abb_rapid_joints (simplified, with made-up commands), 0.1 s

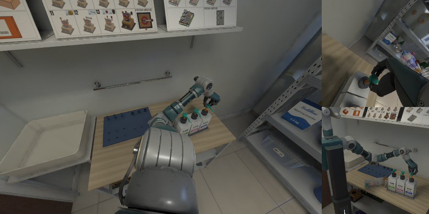R joints 13 44 126 93 -50 -81 13, -214 -660 255, 0 1 -100, -92 -39 -1, 24, tips 15 26 124, 24 64 125, 6 66 125, -10 43 56, -22 42 51. Torso joints 813. Base. Head -84 45. Camera 58 -88 776, 7 -70 -71, -99 -10 0
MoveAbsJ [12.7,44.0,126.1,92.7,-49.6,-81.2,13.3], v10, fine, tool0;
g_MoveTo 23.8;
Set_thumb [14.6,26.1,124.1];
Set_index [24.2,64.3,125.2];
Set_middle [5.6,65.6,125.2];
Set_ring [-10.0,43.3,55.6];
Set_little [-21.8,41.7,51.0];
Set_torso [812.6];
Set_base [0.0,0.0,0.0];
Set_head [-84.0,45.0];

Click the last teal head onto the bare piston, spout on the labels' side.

MoveAbsJ [12.7,43.0,126.9,91.7,-49.1,-79.4,14.1], v80, fine, tool0;
g_MoveTo 8.9;
Set_thumb [17.3,48.0,117.2];
Set_index [22.4,53.4,122.3];
Set_middle [5.5,55.4,121.2];
Set_ring [-10.4,43.0,55.6];
Set_little [-21.2,41.0,51.2];
